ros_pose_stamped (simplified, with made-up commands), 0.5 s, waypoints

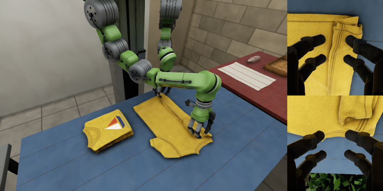R 614 22 86, 25 -1 -97, -6 100 -2, 31, tips 18 -23 146, 18 23 147, -18 23 147, -18 -23 146. L 285 49 63, 0 0 -100, -7 100 0, 30, tips 19 23 147, 18 -23 147, -18 -23 147, -18 23 147. Base. Camera 762 -388 612, -63 40 -67, 51 86 2
right_pose: {position: {x: 0.6139, y: 0.0216, z: 0.0856}, orientation: {x: -0.032, y: 0.991, z: -0.007, w: 0.128}}
right_gripper: {position: 0.0307}
right_thumb: {thumb_x: 0.0184, thumb_y: -0.0234, thumb_z: 0.1464}
right_index: {index_x: 0.0184, index_y: 0.0233, index_z: 0.1468}
right_middle: {middle_x: -0.0184, middle_y: 0.0233, middle_z: 0.1466}
right_ring: {ring_x: -0.0184, ring_y: -0.0234, ring_z: 0.1464}
left_pose: {position: {x: 0.2854, y: 0.0485, z: 0.0634}, orientation: {x: 0.033, y: -0.999, z: 0.001, w: 0.001}}
left_gripper: {position: 0.0297}
left_thumb: {thumb_x: 0.0186, thumb_y: 0.0228, thumb_z: 0.1467}
left_index: {index_x: 0.0184, index_y: -0.0229, index_z: 0.1467}
left_middle: {middle_x: -0.0184, middle_y: -0.0229, middle_z: 0.1468}
left_ring: {ring_x: -0.0184, ring_y: 0.0228, ring_z: 0.1470}
base: {forward: 0.0000, left: 0.0000, turn_left: 0.000}

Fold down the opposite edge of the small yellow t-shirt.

right_pose: {position: {x: 0.4524, y: -0.0898, z: 0.1094}, orientation: {x: -0.032, y: 0.998, z: -0.003, w: 0.056}}
right_gripper: {position: 0.0349}
right_thumb: {thumb_x: 0.0184, thumb_y: -0.0254, thumb_z: 0.1464}
right_index: {index_x: 0.0184, index_y: 0.0258, index_z: 0.1469}
right_middle: {middle_x: -0.0184, middle_y: 0.0251, middle_z: 0.1466}
right_ring: {ring_x: -0.0184, ring_y: -0.0254, ring_z: 0.1465}
left_pose: {position: {x: 0.3018, y: 0.0589, z: 0.0914}, orientation: {x: 0.033, y: -0.999, z: -0.001, w: -0.019}}
left_gripper: {position: 0.0317}
left_thumb: {thumb_x: 0.0186, thumb_y: 0.0238, thumb_z: 0.1467}
left_index: {index_x: 0.0184, index_y: -0.0244, index_z: 0.1467}
left_middle: {middle_x: -0.0184, middle_y: -0.0240, middle_z: 0.1468}
left_ring: {ring_x: -0.0184, ring_y: 0.0242, ring_z: 0.1470}
base: {forward: 0.0001, left: 0.0000, turn_left: 0.000}
